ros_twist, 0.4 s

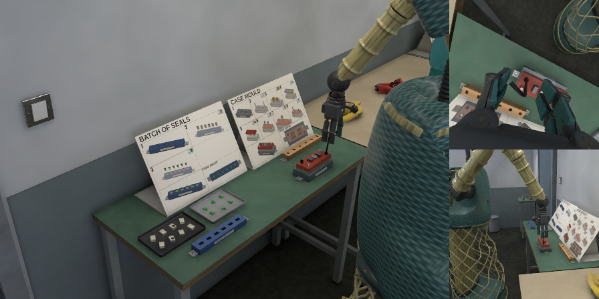R 685 -202 145, 0 0 -100, -51 86 0, 60. Base. Camera -655 904 1058, 78 -37 -50, -43 -90 0

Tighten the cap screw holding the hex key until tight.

twist: {linear: {x: 0.000, y: -0.002, z: 0.000}, angular: {x: 0.00, y: -0.01, z: 1.75}}
gripper: {position: 0.031}
cmd_vel: {linear: {x: 0.000, y: 0.000}, angular: {z: 0.000}}
